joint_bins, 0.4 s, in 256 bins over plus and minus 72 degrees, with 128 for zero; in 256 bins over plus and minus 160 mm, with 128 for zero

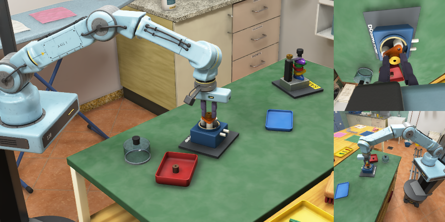R joints -3 57 -8 55 -16 81 -110, 735 -5 109, 0 0 -100, 99 -13 0, 21. Torso joints 562. Base. Camera 1046 -1432 920, -26 84 -48, 96 27 -5

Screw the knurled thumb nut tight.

119 132 106 124 146 134 203 0 127 128 128 128
